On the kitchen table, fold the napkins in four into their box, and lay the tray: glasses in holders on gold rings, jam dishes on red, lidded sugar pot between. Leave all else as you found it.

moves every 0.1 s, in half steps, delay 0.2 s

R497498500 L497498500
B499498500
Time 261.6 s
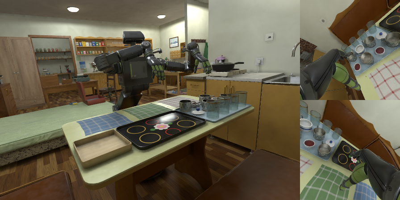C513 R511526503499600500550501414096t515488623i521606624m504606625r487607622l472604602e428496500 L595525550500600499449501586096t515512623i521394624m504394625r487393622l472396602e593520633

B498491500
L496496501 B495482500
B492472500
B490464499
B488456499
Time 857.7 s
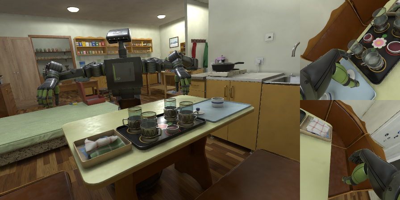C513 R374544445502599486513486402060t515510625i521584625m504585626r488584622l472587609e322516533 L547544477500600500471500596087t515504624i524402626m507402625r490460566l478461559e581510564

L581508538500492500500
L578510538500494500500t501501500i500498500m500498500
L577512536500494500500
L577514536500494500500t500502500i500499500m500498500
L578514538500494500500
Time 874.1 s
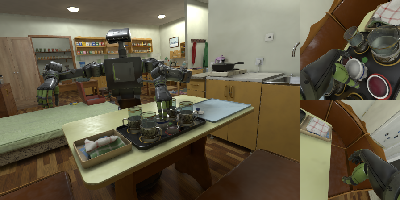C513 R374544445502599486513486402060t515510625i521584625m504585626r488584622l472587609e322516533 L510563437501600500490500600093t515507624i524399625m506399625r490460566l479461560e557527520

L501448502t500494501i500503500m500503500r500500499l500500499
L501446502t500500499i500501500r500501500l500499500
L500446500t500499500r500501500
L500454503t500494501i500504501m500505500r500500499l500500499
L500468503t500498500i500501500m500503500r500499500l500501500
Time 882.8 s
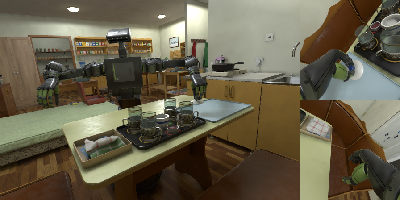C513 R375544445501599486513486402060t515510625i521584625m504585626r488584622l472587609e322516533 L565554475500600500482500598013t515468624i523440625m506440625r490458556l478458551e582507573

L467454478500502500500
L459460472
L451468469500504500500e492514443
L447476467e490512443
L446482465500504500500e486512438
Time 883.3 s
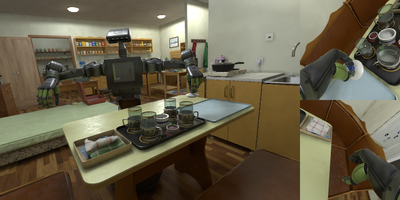C513 R375544445501599486513486402060t515510625i521584625m504585626r488584622l472587609e322516533 L557542469500600500483500599013t515468624i523440625m506440625r490458556l478458551e581511564

L444490464e483514438
L446494462
L444496464498502501500
L443498462
L443498462499502498500
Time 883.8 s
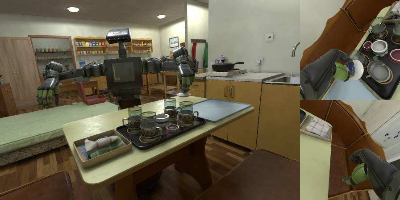C513 R374544445501599486513486402060t515510625i521584625m504585626r488584622l472587609e322516533 L540539458499600500486500599013t515468624i523440625m506440625r490458556l478458551e576515545

L443498462499502498500
L443498462500504500500
L444498464
L446500465
L447502467497502500500
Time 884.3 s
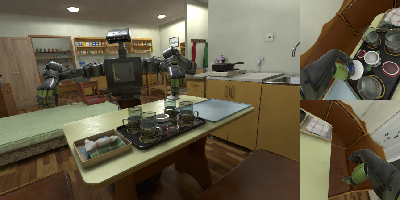C513 R374544445501599486513486402060t515510625i521584625m504585626r488584622l472587609e322516533 L527540449500600501489499599013t515468624i523440625m506440625r490458556l478458551e569517532

L451510469
L455516473
L465524478500500500500
L473530484e483504483
L481532490e491506492
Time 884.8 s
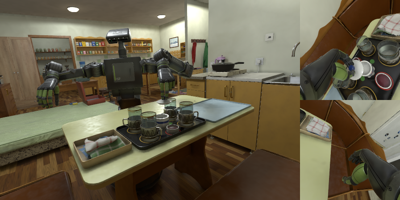C513 R374544445502599486513486402060t515510625i521584625m504585626r488584622l472587609e322516533 L514543440500600500490500599013t515468624i523440625m506440625r490458556l478458551e560519520

L489530494e490516495
L495528497e493518498
L497520500e498510501
L500514503
L503506503
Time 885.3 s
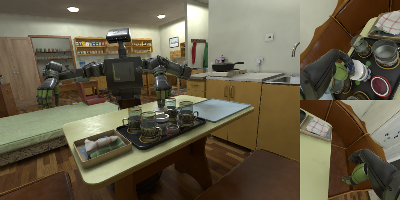C513 R374544445502599486513486402060t515510625i521584625m504585626r488584622l472587609e322516533 L510551437500600500490500599013t515468624i523440625m506440625r490458556l478458551e556522518

L501502502
hold
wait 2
L500500503
L501504504
L503508503
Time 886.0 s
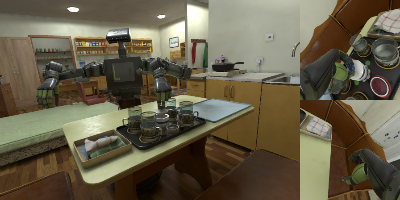C513 R374544445502599486513486402060t515510625i521584625m504585626r488584622l472587609e322516533 L510553437500600500490500599013t515468624i523440625m506440625r490458556l478458551e557523518

L503508503
L503508503
L503508503
L501508502
L500508503
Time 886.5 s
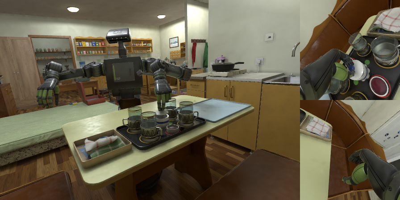C513 R374544445502599486513486402060t515510625i521584625m504585626r488584622l472587609e322516533 L510556437500600500490500599013t515468624i523440625m506440625r490458556l478458551e557524519

L500508503
L501506502
L501504502
L501502502
L500502503
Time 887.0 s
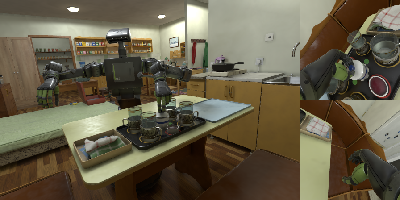C513 R374544445502599486513486402060t515510625i521584625m504585626r488584622l472587609e322516533 L510558437500600500490500599013t515468624i523440625m506440625r490458556l478458551e557525519

L501502502
L501502502
L501502502
L500502503
L500502503
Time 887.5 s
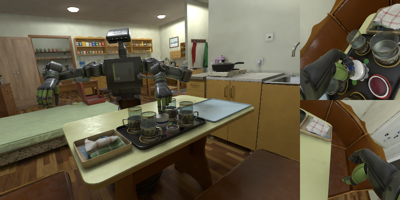C513 R374544445502599486513486402060t515510625i521584625m504585626r488584622l472587609e322516533 L510559437500600500490500599013t515468624i523440625m506440625r490458556l478458551e557526519

L501504502
L501498502
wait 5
Lt500491498i500505499m500505498
Lt500499500i500501500m500501500
Lt500502500i500498500m500498500
Lt500503500i499496500m500496500
Lt500508500i500490500m500489500r500501502l500501501
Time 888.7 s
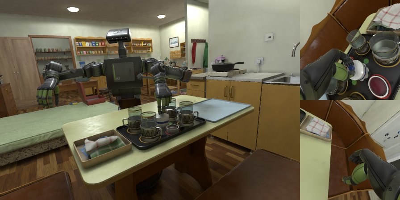C513 R374544445502599486513486402060t515510625i521584625m504585626r488584622l472587609e322516533 L510559437500600500490500599015t515470625i524440626m506440626r490458556l478458551e557526519

Lt500511500i500487500m500487500r500501504l500502504
Lt500507500i500491500m500491500l501503504
Lm500497500r500501506l501501505
hold
Lr500501504l500500503
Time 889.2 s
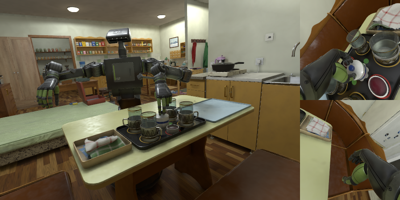C513 R374544445502599486513486402060t515510625i521584625m504585626r488584622l472587609e322516533 L510560437500600500490500599038t515480625i524427626m506427626r490459559l478460554e557526519

L501496502
L501494502r500500502l500500502
L501490502
L500486503
L500482503m500499500
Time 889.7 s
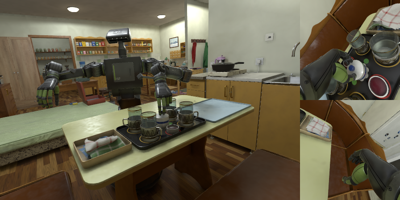C513 R374544445502599486513486402060t515510625i521584625m504585626r488584622l472587609e322516533 L510559437500600500490500599039t515480625i523426626m506427626r490460565l478461559e557526519

L500476503
L500472500t500502500i500498500m500498500
L500470500
L501468502t500505500i500495500m500496500
L501466502
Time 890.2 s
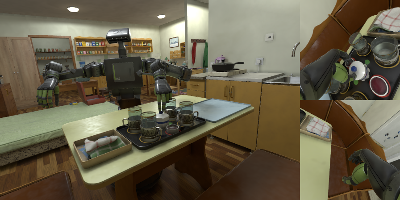C513 R374544445502599486513486402060t515510625i521584625m504585626r488584622l472587609e322516533 L510554437500600500490500599040t515480625i523426626m506425626r490460566l478460559e557524518

L503466503t500505500i500495500m500495500
L502466506
L505468512t500505500i500495500m500495500
L509468522
L514470531t500506500i500495500m500494500
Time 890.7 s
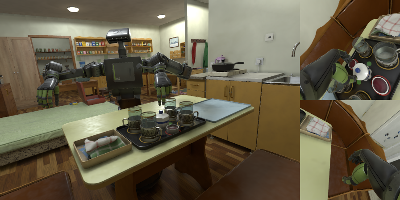C513 R374544445502599486513486402060t515510625i521584625m504585626r488584622l472587609e322516533 L510546438500600500490500599052t515487625i523420626m506420626r490460566l478460559e557521517

L517474541
L520476547t500505500i500495500m500495500
L525480553500502500500
L529484560t500505500i500495500m500495500
L534488566503502500500e542488554
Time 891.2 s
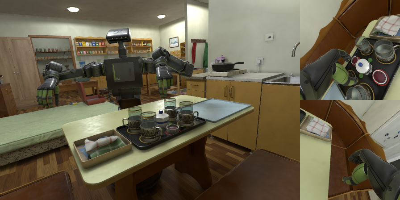C513 R374544445502599486513486402060t515510625i521584625m504585626r488584622l472587609e322516533 L513539446500600499490501599066t515494625i524413626m506413626r490460566l478460559e562518522

L538490570503504500500t500505500i500495500m500495500
L541494573
L539496575500504500500t500505500i500496500m500496500
L541496573501506502500
L542496575t500505500i500496500m500495500
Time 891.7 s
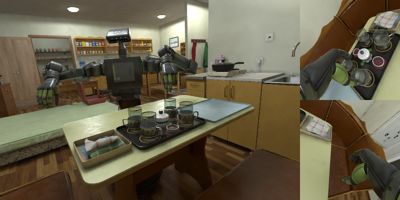C513 R374544445502599486513486402060t515510625i521584625m504585626r488584622l472587609e322516533 L522536464500600500492500600079t515500625i524406626m507406626r490460566l478460559e573516538

L542496575500504500500t500503500
L540496576500504500500t500504500i500495500m500495500
L540496576503504500500
L538496570503504500500t500503499i500497499m500496499
L534496563500504500500
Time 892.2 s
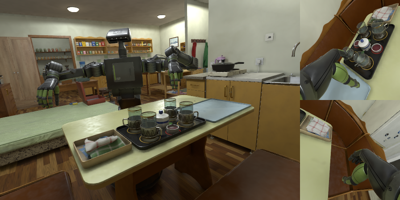C513 R374544445502599486513486402060t515510625i521584625m504585626r488584622l472587609e322516533 L534536486500600500497500600094t515508624i524399626m507399626r490460566l478460559e582507569

L528496550500504500500i500498500m500498500
L519498534t500501500
L510498518
hold
hold
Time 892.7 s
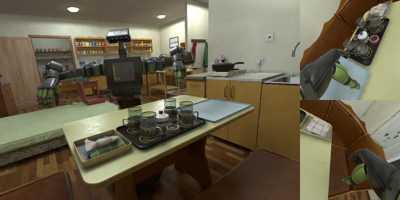C513 R374544445502599486513486402060t515510625i521584625m504585626r488584622l472587609e322516533 L541535499500600500500500600096t515510624i524396625m507396625r490460566l478460559e580500587

hold
hold
hold
L500500500
hold
